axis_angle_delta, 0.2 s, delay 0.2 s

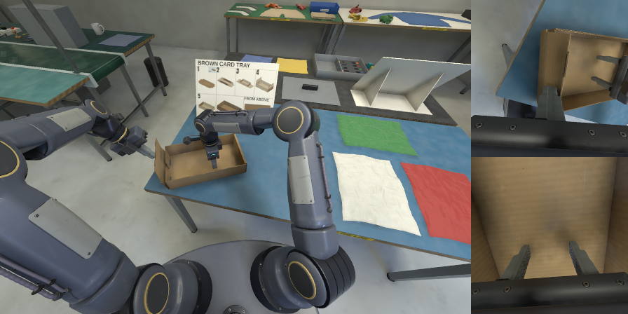R 521 33 15, 0 0 -100, 99 14 0, 60. L 490 257 125, 6 -41 -91, 13 -90 42, 0. Base. Camera 47 -8 625, 62 -8 -78, -13 -99 0

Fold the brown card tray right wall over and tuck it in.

right position: -0.2 0.0 -0.8; rotation: -0.52 0.85 -0.08 0.2; gripper: 6.1
left position: 0.4 -2.7 0.1; rotation: 0.99 0.16 -0.01 2.0; gripper: 0.0
